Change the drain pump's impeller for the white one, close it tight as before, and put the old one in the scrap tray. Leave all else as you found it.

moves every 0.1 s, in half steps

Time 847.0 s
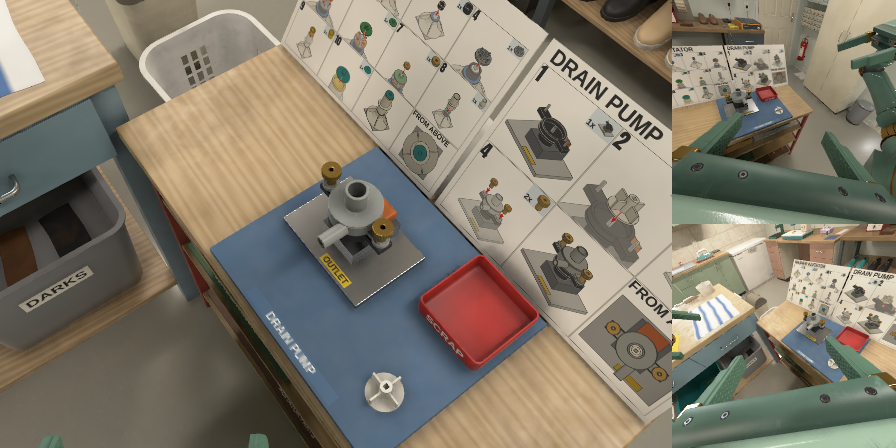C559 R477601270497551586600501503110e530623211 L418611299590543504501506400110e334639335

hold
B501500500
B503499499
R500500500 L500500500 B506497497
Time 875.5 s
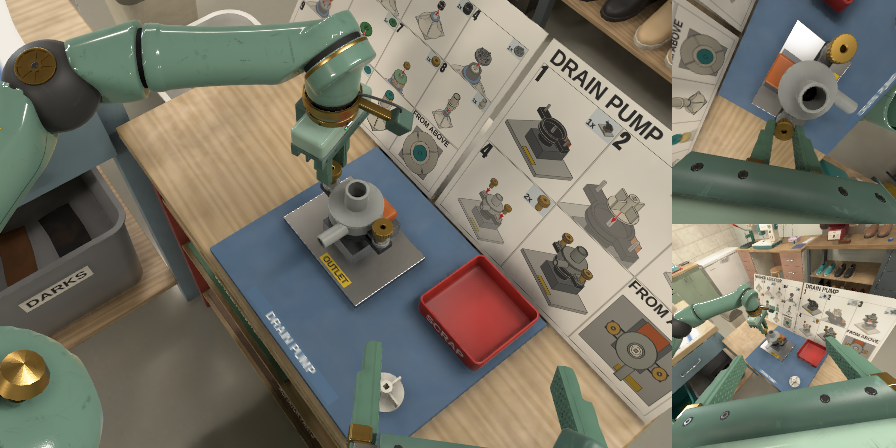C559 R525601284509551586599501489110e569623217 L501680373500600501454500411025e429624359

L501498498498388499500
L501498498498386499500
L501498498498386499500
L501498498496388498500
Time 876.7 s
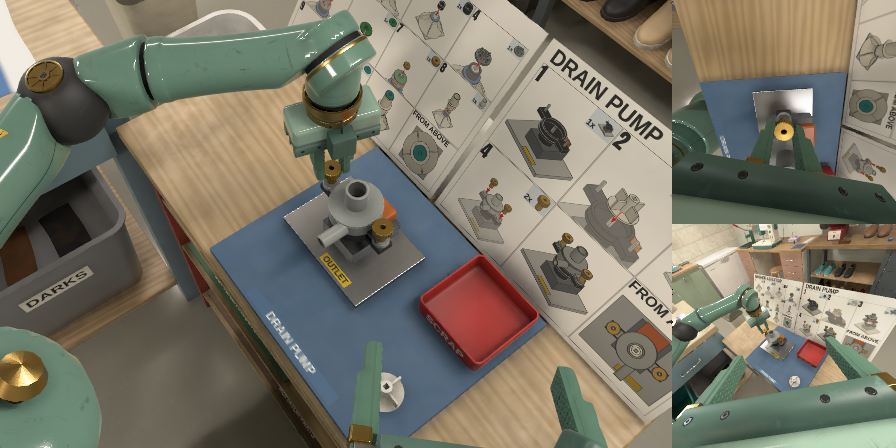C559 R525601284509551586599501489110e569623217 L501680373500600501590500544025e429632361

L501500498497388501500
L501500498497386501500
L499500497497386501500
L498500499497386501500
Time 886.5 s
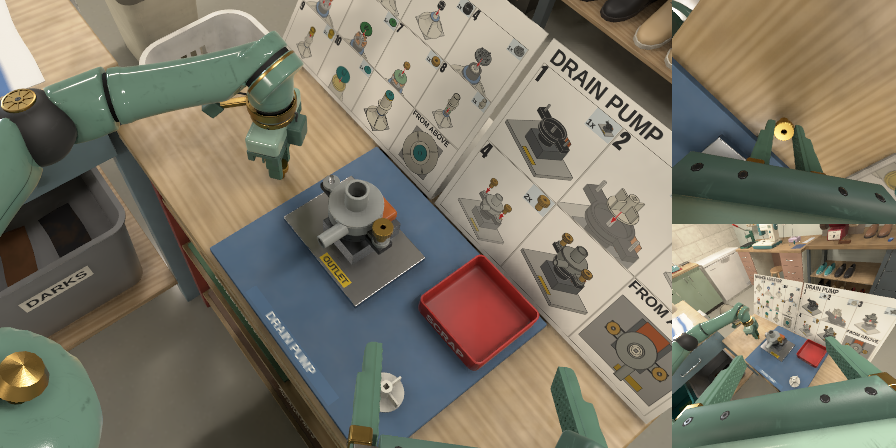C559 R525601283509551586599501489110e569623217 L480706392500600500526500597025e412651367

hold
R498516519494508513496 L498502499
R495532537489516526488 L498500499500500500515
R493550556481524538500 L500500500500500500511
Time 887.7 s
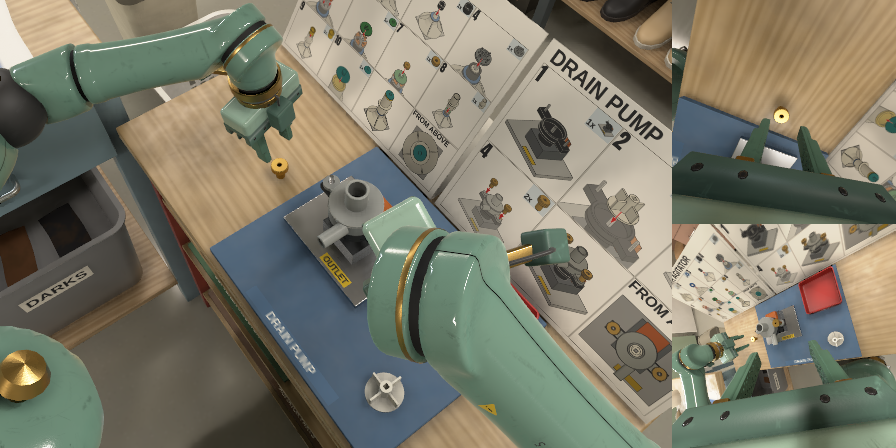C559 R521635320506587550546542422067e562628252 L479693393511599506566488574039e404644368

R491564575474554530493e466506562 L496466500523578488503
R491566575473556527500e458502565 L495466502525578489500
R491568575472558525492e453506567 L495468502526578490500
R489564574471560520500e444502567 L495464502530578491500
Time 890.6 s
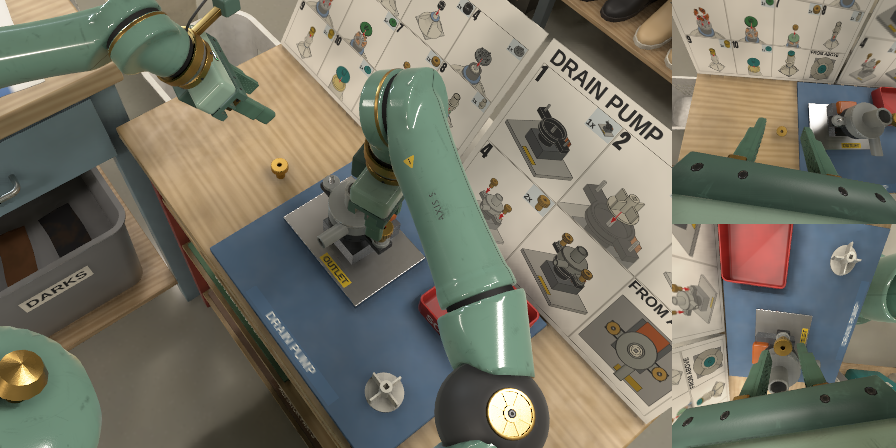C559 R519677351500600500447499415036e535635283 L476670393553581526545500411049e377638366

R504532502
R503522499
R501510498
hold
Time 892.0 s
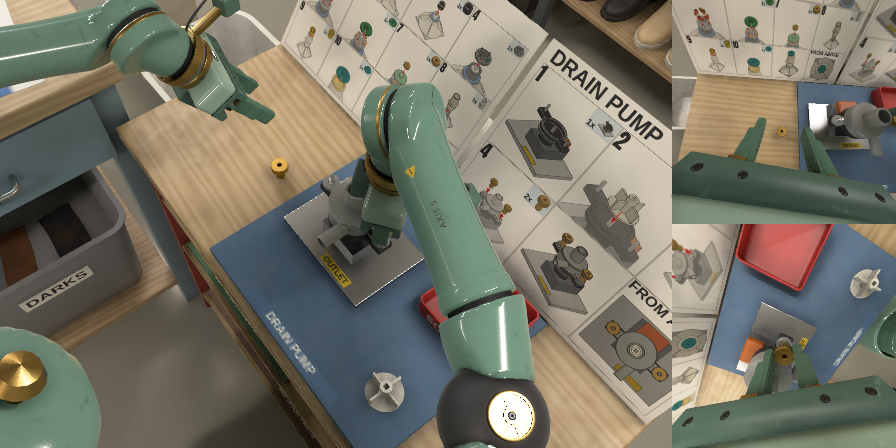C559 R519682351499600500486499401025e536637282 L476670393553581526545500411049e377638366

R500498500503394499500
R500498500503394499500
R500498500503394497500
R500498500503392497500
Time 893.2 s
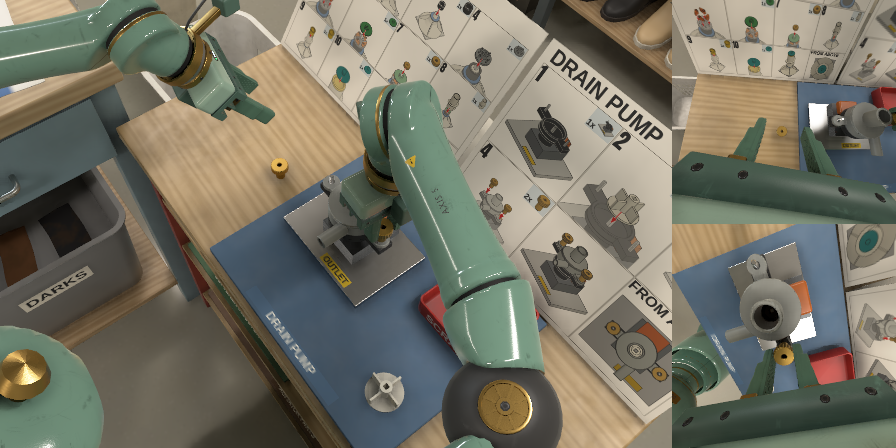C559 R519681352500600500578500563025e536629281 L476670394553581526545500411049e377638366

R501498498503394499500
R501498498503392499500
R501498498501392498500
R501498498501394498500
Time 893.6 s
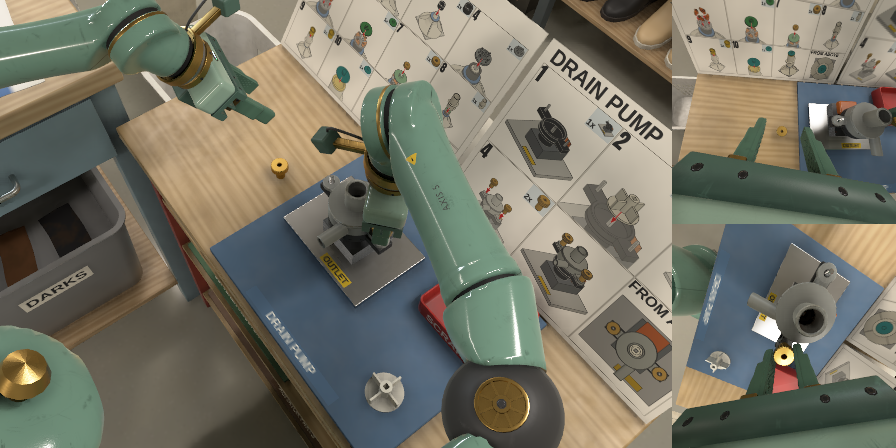C559 R519681352500600500509500600025e536626281 L476670394553581526545500411049e377639366

R500498500503394499500
R500498500503394499500
R500498500503400499500
R500498500503438499500
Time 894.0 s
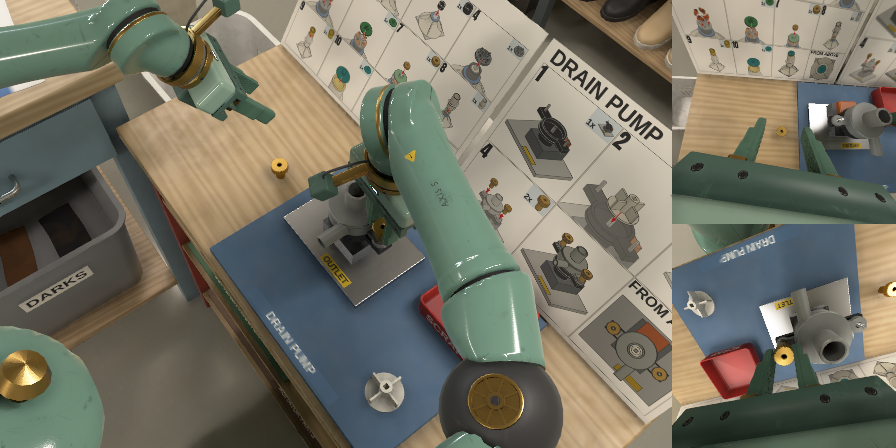C559 R519681351500600499440500580025e535624281 L476670393553581526545500411049e377639366

R500498500503478499500
R500498500502496501500
hold
hold
R500498500502500501515
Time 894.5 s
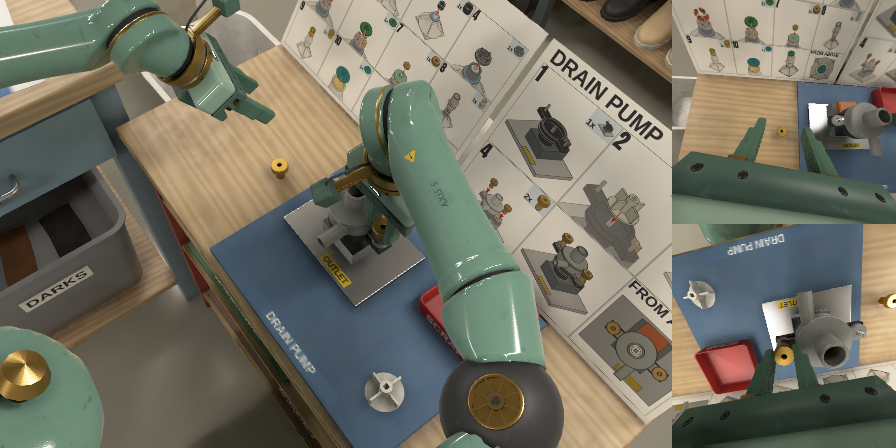C559 R519681351500600500437500577025e535624281 L476670393553581526545500411049e377639366

R500498500502500501511
hold
hold
R498500499500508500500
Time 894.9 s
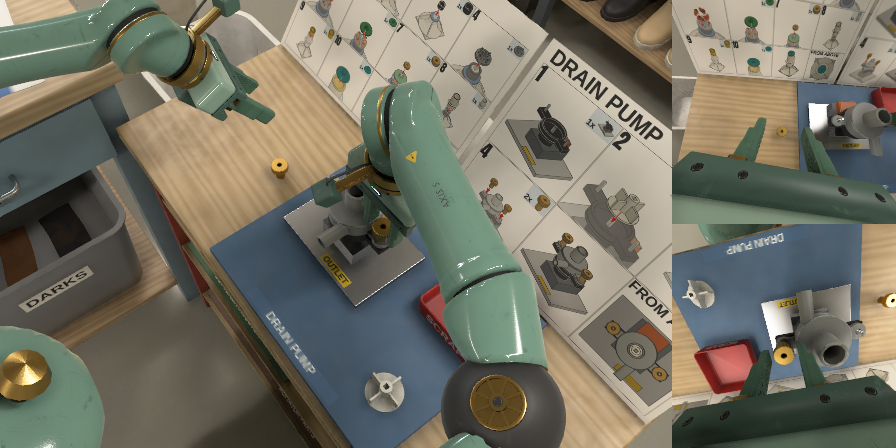C559 R519681352500600500437500577036e535624281 L476670393553581526545500411049e377638366

R501500498500546500500
R501500498498588499500e502512501
R499498497498608499500
R498498499500612500500
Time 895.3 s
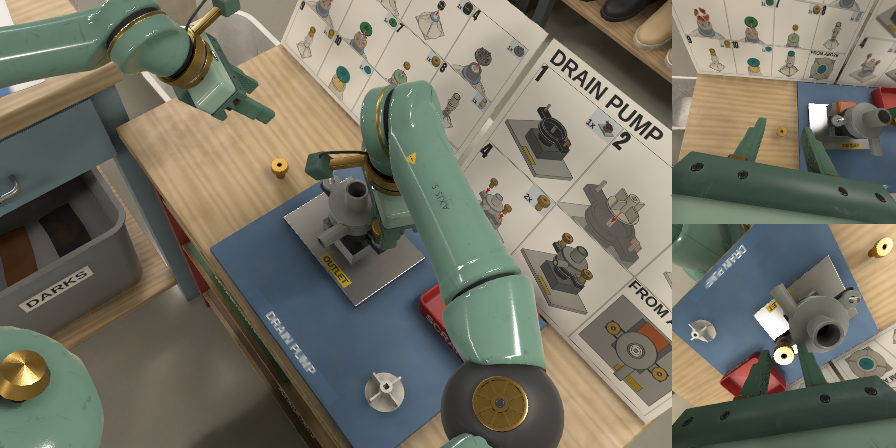C559 R519681352500600500486500599036e535626281 L476670393553581526545500411049e377638366

R500498500500612500500
R500500500499612502500
R498500499499612502500
R499498497500612500500
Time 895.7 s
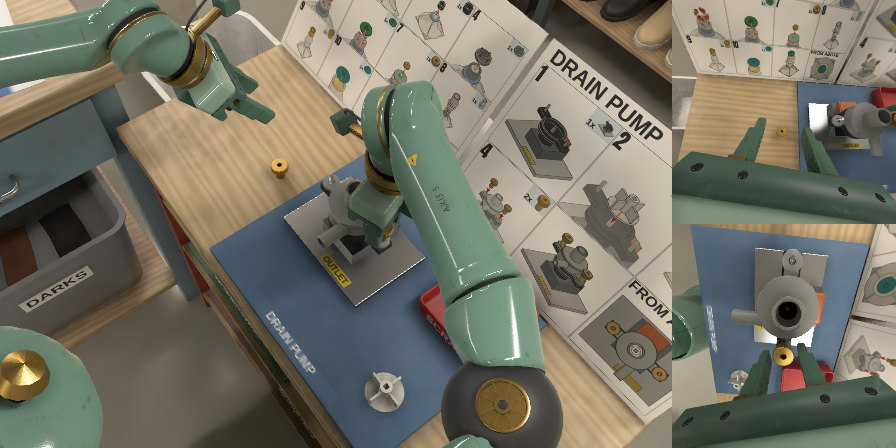C559 R519681352500600500564500577036e536628281 L476670393553581526545500411049e377638366

R499496497500610500500
R501498498498610499500e502516501
R500500500498612499500
R500500500500612500500
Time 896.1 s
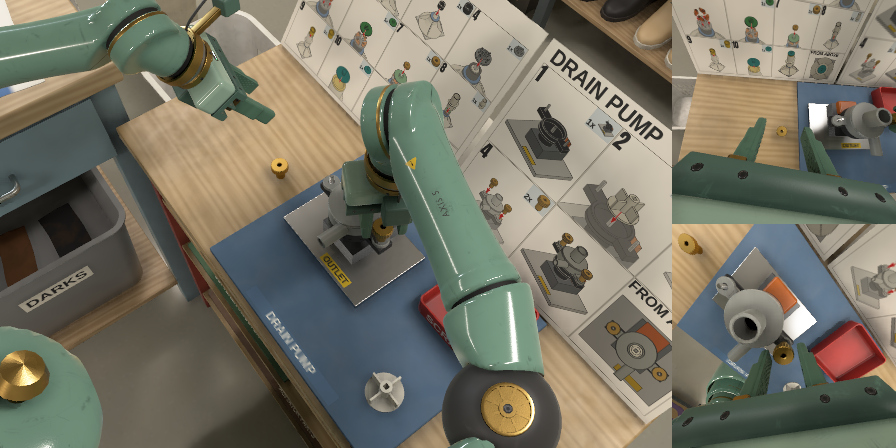C559 R519681352500600500600500504036e536630281 L476670393553581526545500411049e377638366

R498498499500612500500
R499498497500612500500
R499498497499610502500
R501498498499612502500
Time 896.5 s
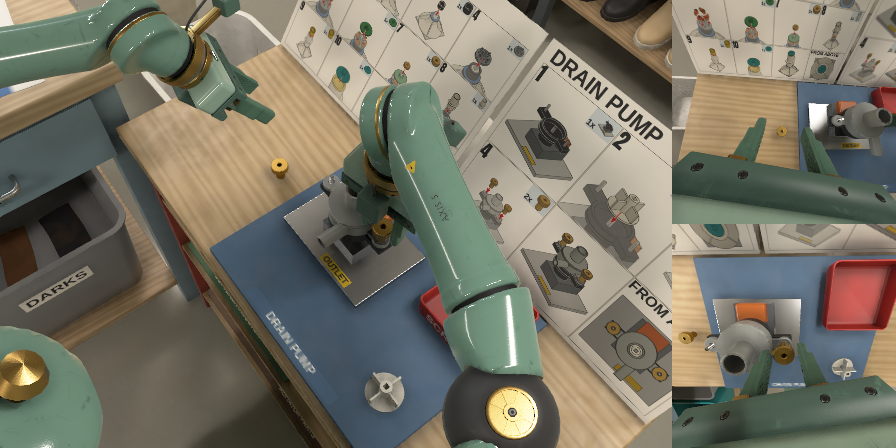C559 R519681352500600500570500429036e537632281 L476670393553581526545500411049e377638366

R501500498497612501500
R500500500498610499500e496518505
R498498499498612499500
R498498499500612500500
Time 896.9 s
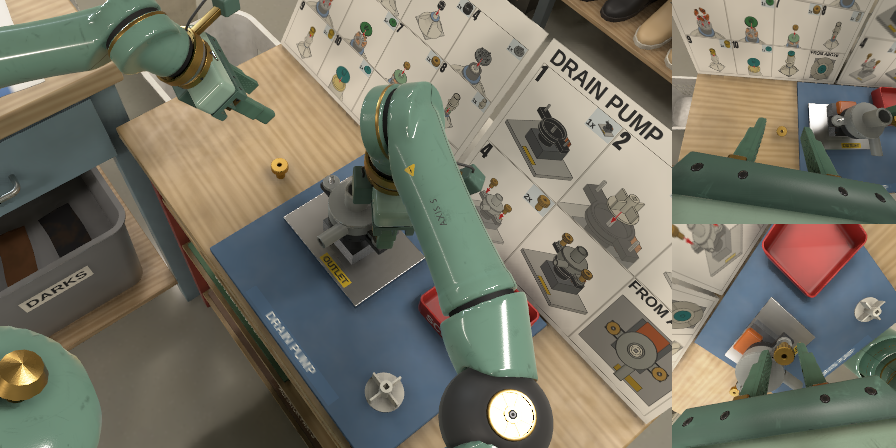C559 R519681352500600500494500400036e536636282 L476670393553581526545500411049e377638366

R498498499500612500500
R501500498499610502500
R501500498499610502500
R499500497497612501500
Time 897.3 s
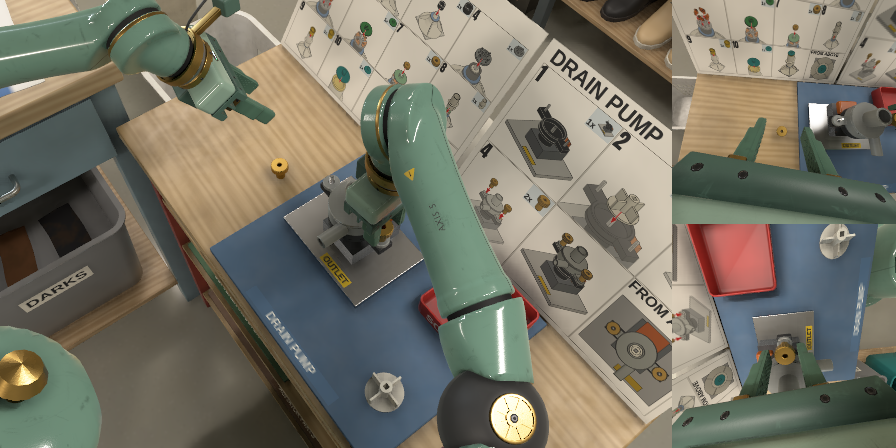C559 R519681352500600500422500437036e536639282 L476670393553581526545500411049e377638366

R498498499497612501500
R500498500500604500500
R501500498500564500500
R499498497500522500500
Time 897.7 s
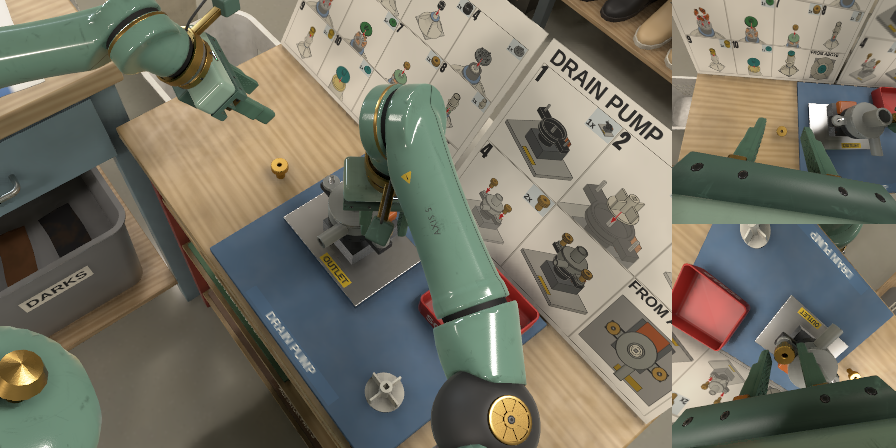C559 R519681351500600500400500502036e536641283 L476670393553581526545500411049e377638366

R498498499
R498498499500500500464
hold
hold
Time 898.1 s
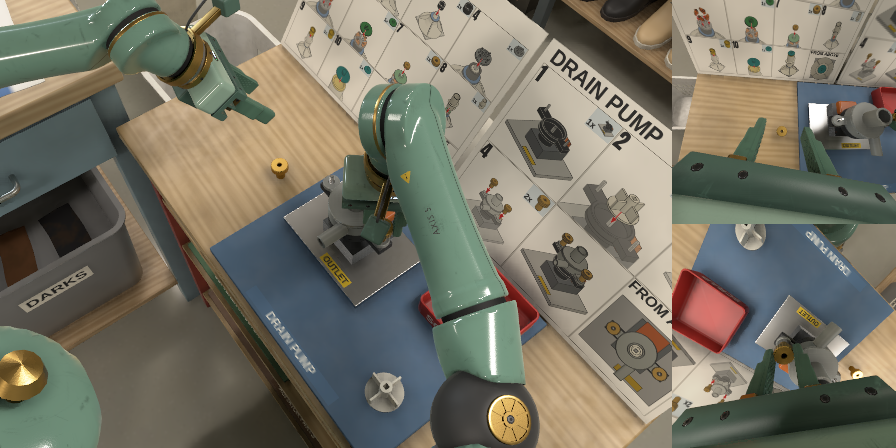C559 R519681351500600500400500504025e536641283 L476670393553581526545500411049e377638366

hold
R501498498500492500500
R501498498500454500500
R501498498501412498500
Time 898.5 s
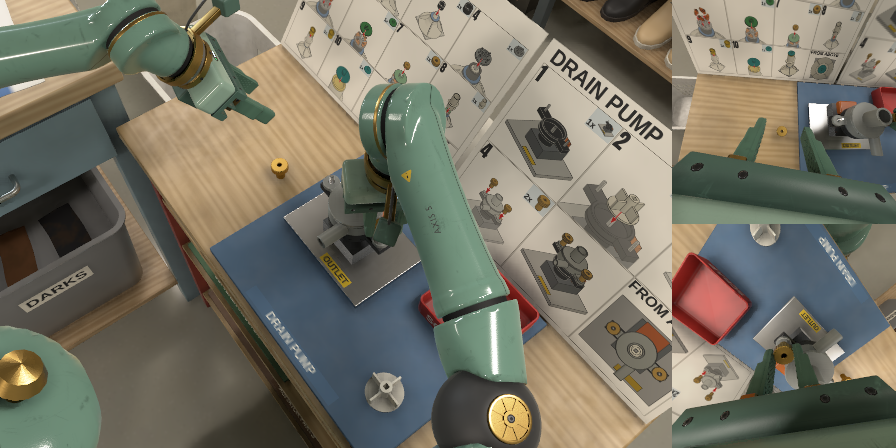C559 R519681351500600500402500481025e536641283 L476670393553581526545500411049e377638366

R501498498501392498500
R501498498501386498500
R501498498503388499500
R501500498503388499500
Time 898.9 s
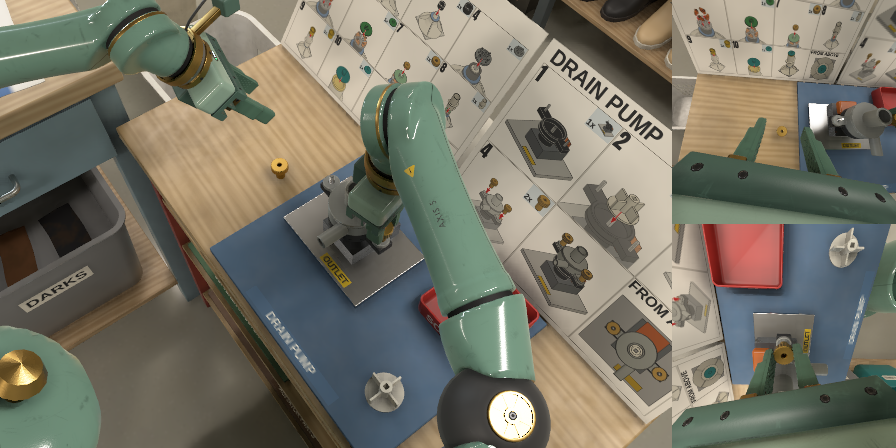C559 R519681351499600500448499415025e536637282 L476670394553581526545500411049e377638366

R501500498503386499500
R501500498501386498500
R501500498503386497500
R501500498503388497500
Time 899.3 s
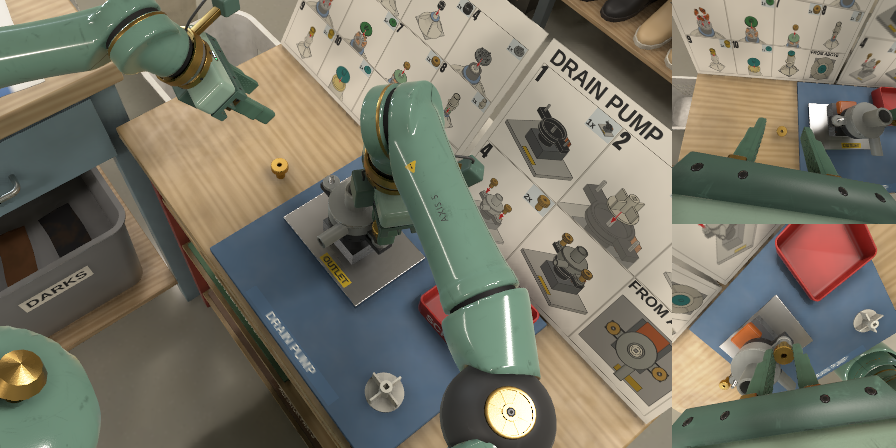C559 R519681351500600500529500404025e536633282 L476670393553581526545500411049e377638366

R501500498503388499500
R501500498501388498500
R501500498503386499500
R501500498503386499500
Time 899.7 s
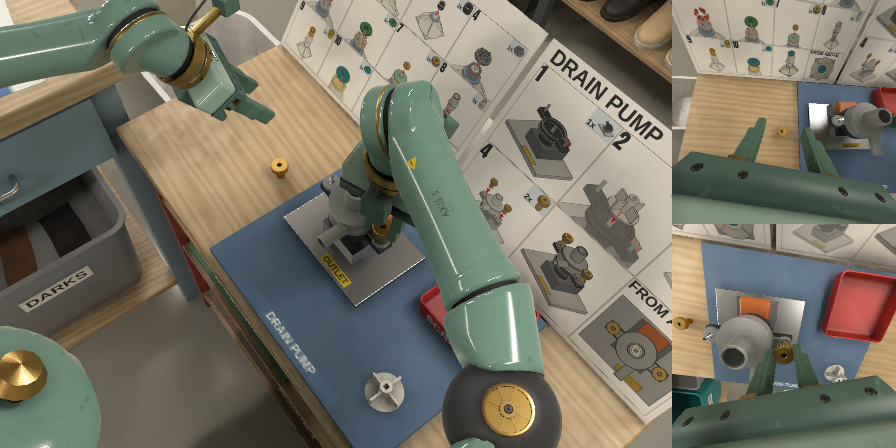C559 R519681351500600500591500458025e536630281 L476670393553581526545500411049e377638366

R501500498501388498500e500496500
R501500498501388498500
R501500498501388498500
R501500498503388499500
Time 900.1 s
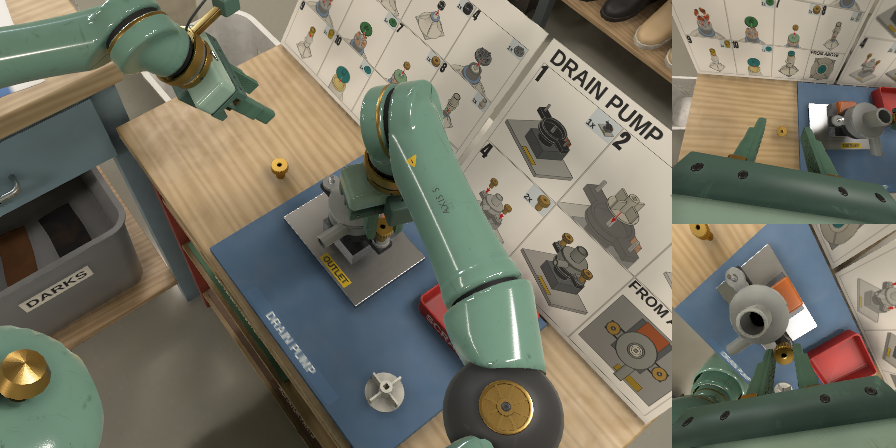C559 R519681351500600500592500538025e536628281 L476670393553581526545500411049e377638366

R501500498503388499500
R501500498501388498500
R500500500501388498500
R498500499501388498500
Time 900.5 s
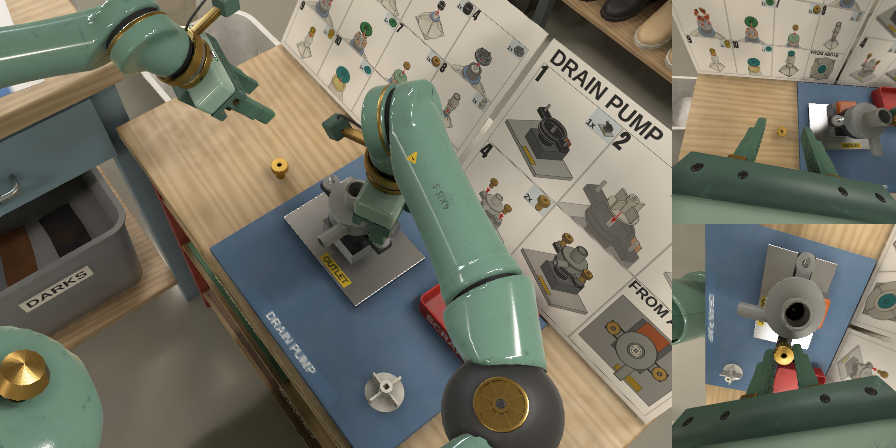C559 R519681352500600500533500594025e535626281 L476670393553581526545500411049e377638366

R499500497503388499500
R499500497503388499500
R499500497503388499500
R499500497502396501500
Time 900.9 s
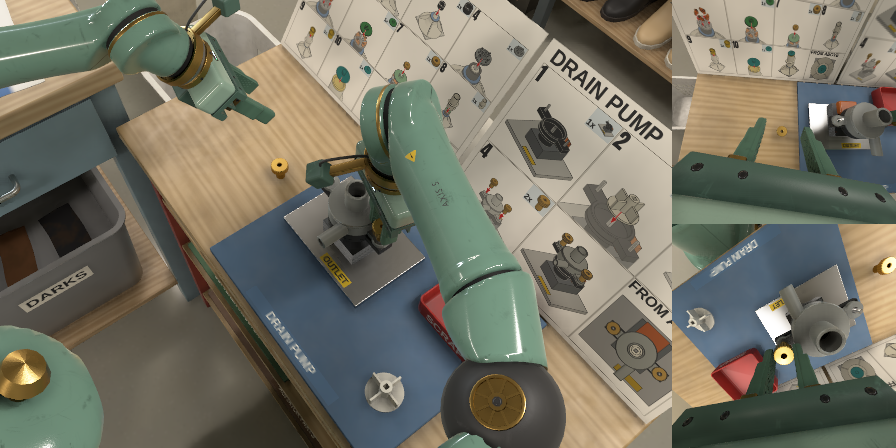C559 R519681352500600500453500588025e535624281 L476670394553581526545500411049e377638366

R499500497500434500500
R499500497500476500500
hold
hold
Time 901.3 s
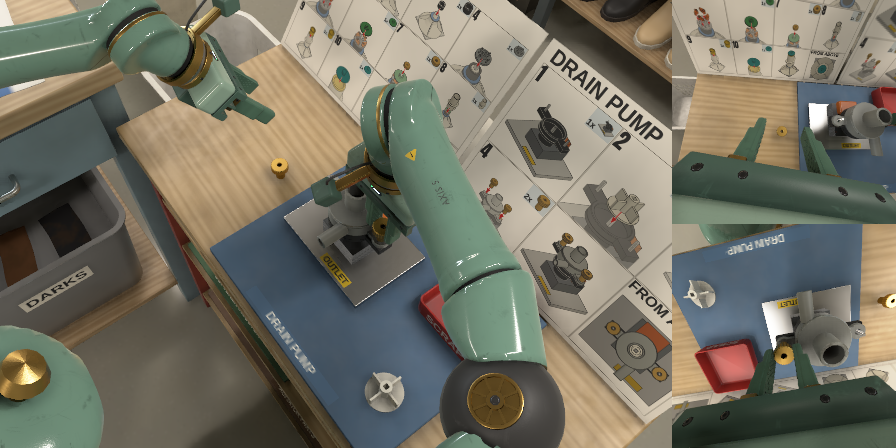C559 R519681352500600500436500577025e535623281 L476670394553581526545500411049e377638366

R499500497500502500515
R499500497500502500511
hold
R500498500
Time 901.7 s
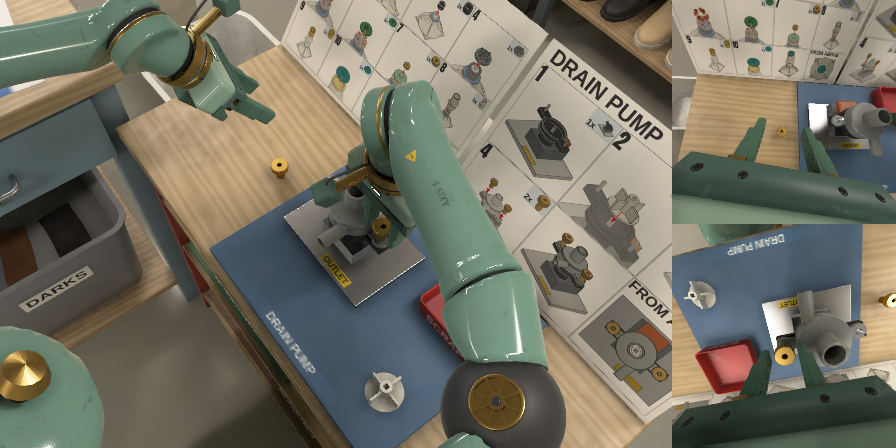C559 R519681351500600500437500578036e535623281 L476670393553581526545500411049e377638366

R500498500500508500500
R498498499500546500500
R498498499500588500500
R501498498500608500500e506514501
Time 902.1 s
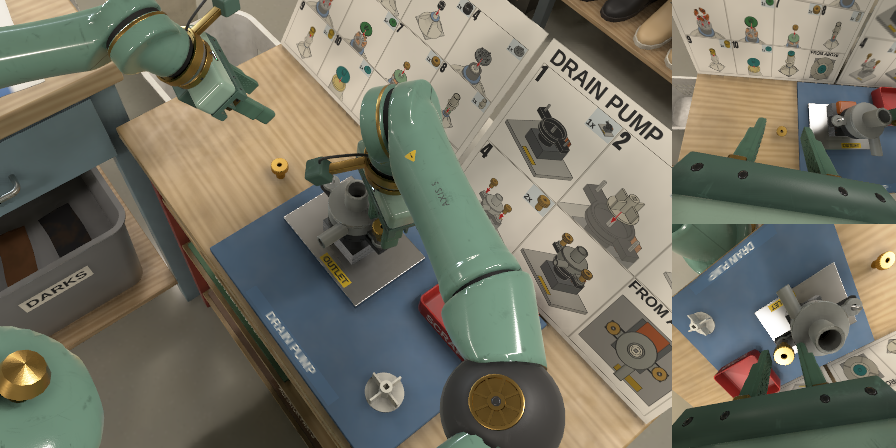C559 R519681352500600500476500597036e535624281 L476670393553581526545500411049e377638366

R501500498500610500500
R500500500499612502500
R498498499499612502500
R498498499498612499500
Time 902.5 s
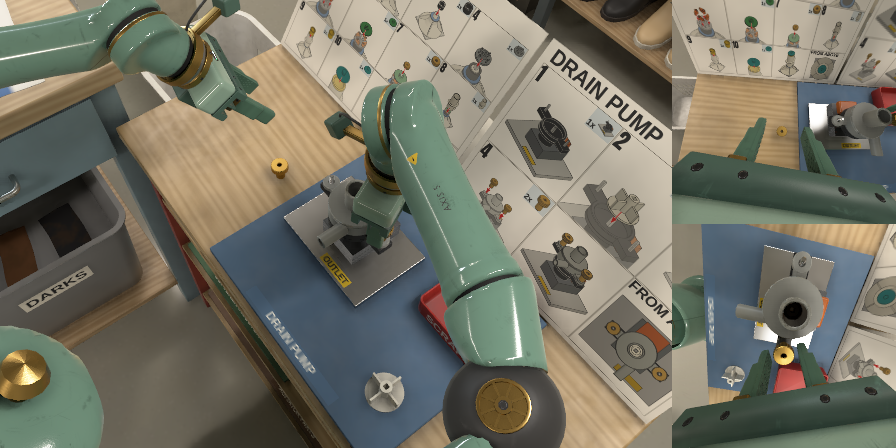C559 R519681352500600500556500583036e536626281 L476670393553581526545500411049e377638366

R501500498498612499500
R499500497500610500500
R501498498500612500500
R500498500500612500500
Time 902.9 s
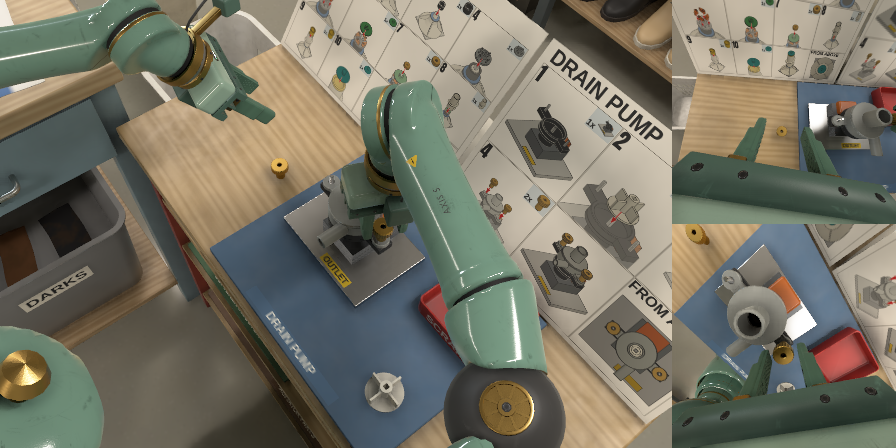C559 R519681352500600500599500514036e536628281 L476670393553581526545500411049e377638366

R498498499500610500500
R498498499499612502500e502514501
R501498498499612502500
R501500498498612499500
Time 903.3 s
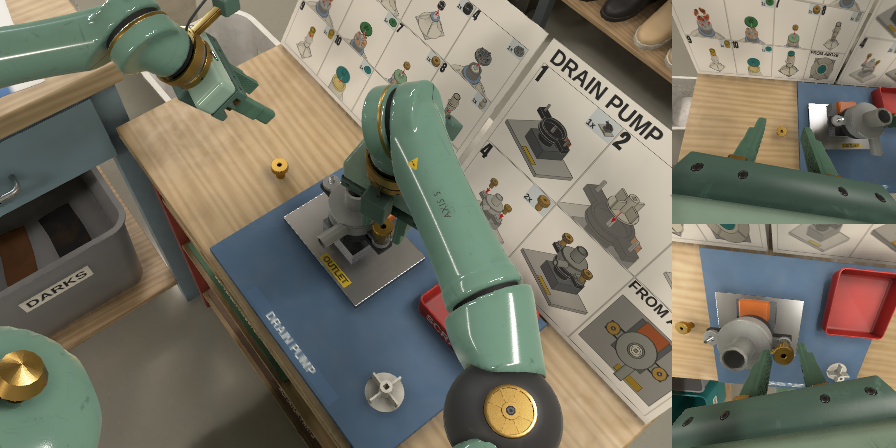C559 R519681351500600500577500436036e536630281 L476670393553581526545500411049e377638366

R498500499498612499500
R498498499500612500500
R501498498500610500500e504518502
R501500498499610502500
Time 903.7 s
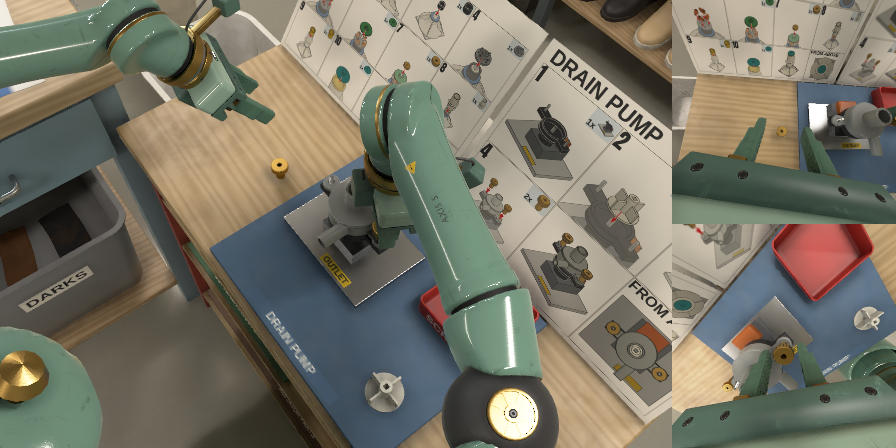C559 R519681351500600500505500400036e537633282 L476670393553581526545500411049e377638366

R500500500499612502500
R498498499497612501500
R499498497497612501500
R500498500498612499500
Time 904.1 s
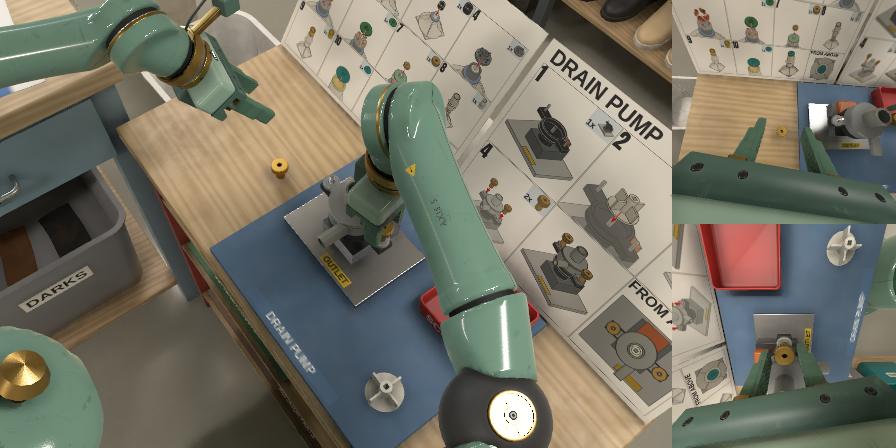C559 R519681351500600500429500430036e537636282 L476670393553581526545500411049e377638366

R500498500500610500500
R498500499500610500500
R501500498500604500500e497522503
R499498497499566502500
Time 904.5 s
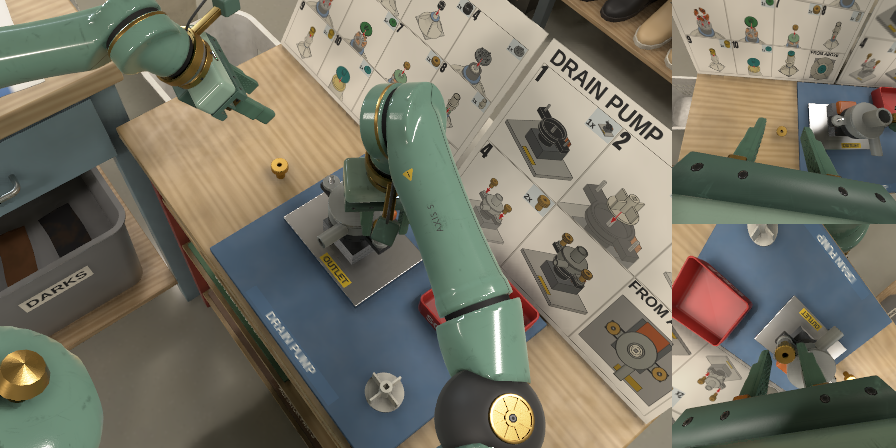C559 R519681352500600500400500499036e536639283 L476670393553581526545500411049e377638366

R499498497499524502500
hold
R500500500500500500464
hold
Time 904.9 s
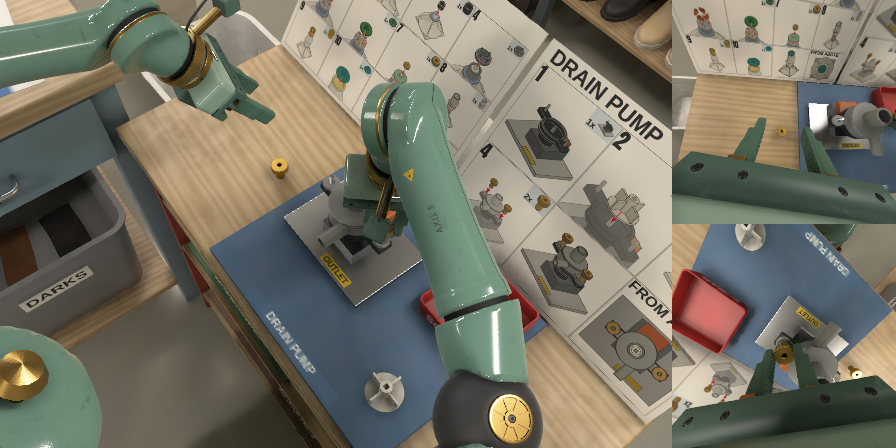C559 R519681351499600500400499504025e536640283 L476670393553581526545500411049e377638366

R501500498501498498500
hold
R503498499501492498500
R503500499501454498500
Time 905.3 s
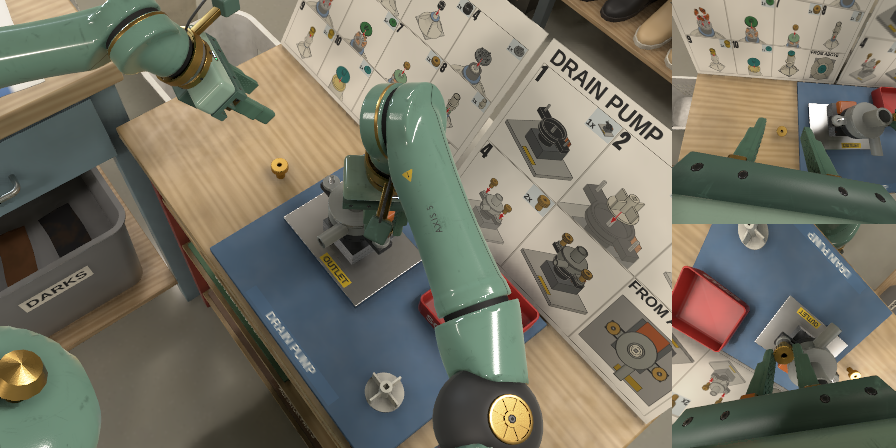C559 R519681351499600500400499497025e536640283 L476670393553581526545500411049e376638366

R503500499501412498500
R503500499501392498500
R503500499501388498500 L500500500
R503500499503386499500
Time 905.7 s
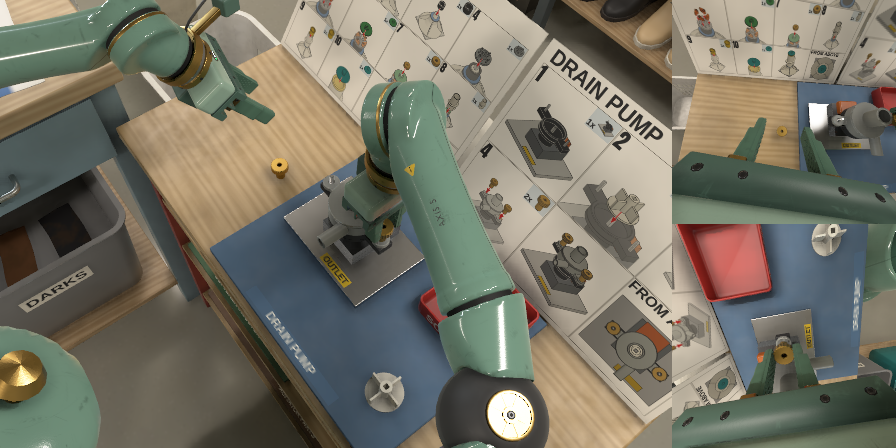C559 R519681351499600499432499427025e536636282 L476670394553581526545500411049e377638366

R503500499503386497500
R503500499503388497500
R501500498503388497500
R501500498503386499500
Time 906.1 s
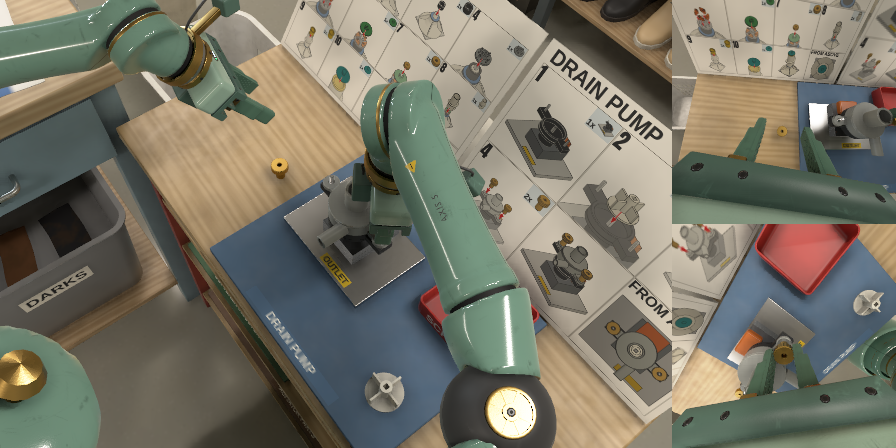C559 R519681351500600500508500400025e536633282 L476670394553581526545500411049e377638366

R501500498503386499500e502494501
R501500498503386499500
R501500498503386499500
R501500498503386499500
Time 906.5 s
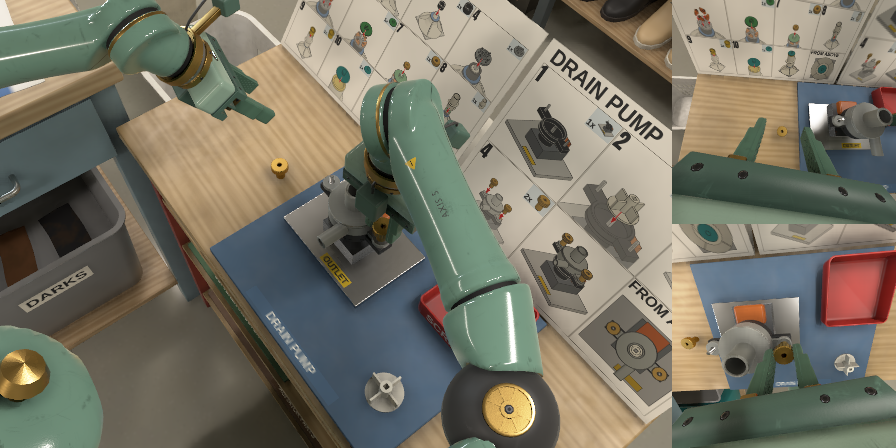C559 R519681351500600500579500439025e536631282 L476670394553581526545500411049e377638366

R501500498503388499500
R501500498503388499500
R501500498503386499500
R501500498501386498500
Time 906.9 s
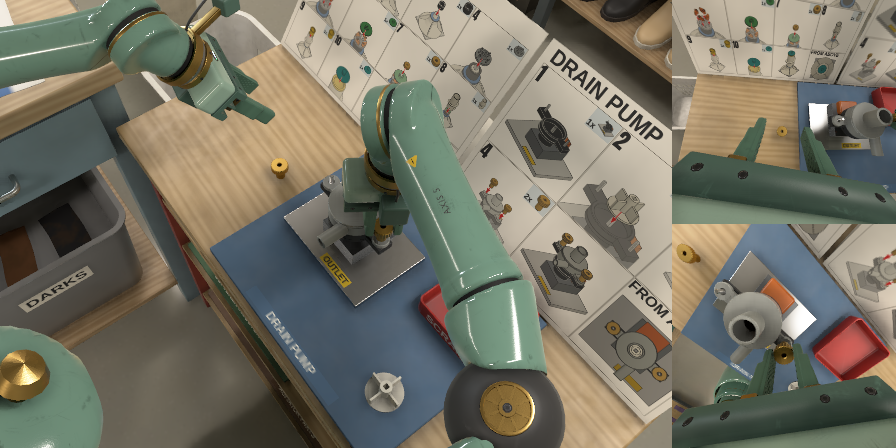C559 R519681352500600500598500518025e536628281 L476670394553581526545500411049e377638366

R501500498501386498500
R501500498501386498500
R501500498501388498500
R500500500503388499500
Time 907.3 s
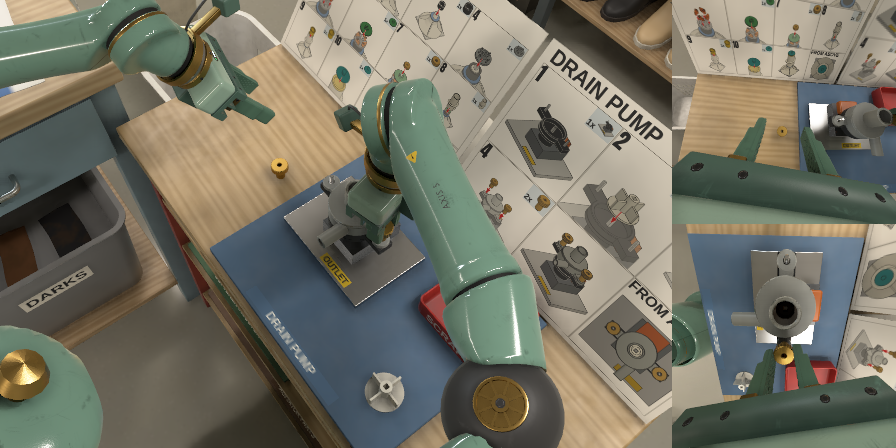C559 R519681352500600500553500585025e535626281 L476670394553581526545500411049e377638366

R500500500503386499500
R501500498503388499500
R501500498503388499500
R501500498503388499500
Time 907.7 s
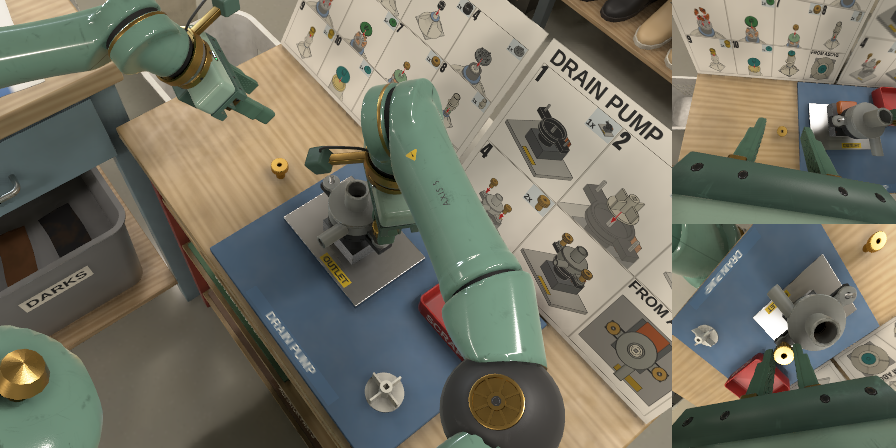C559 R519681352500600500472500596025e535624281 L476670394553581526545500411049e377638366

R500500500503396499500
R500500500501434498500
R500500500500476500500
hold
